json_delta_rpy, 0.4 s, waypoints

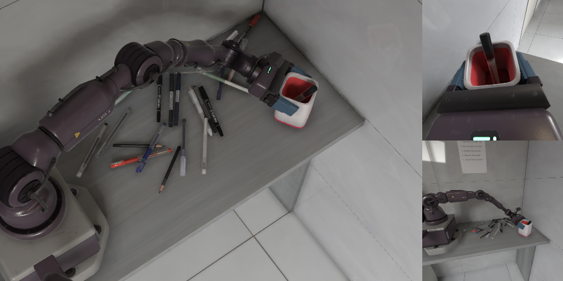R 620 -40 78, 49 -81 -31, -85 -52 0, 76. Camera 6 -539 1248, 29 38 -88, 82 -57 2

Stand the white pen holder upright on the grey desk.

{"arm": {"position": {"x": -0.1, "y": -0.1, "z": 0.3}, "grip": 1.00}}
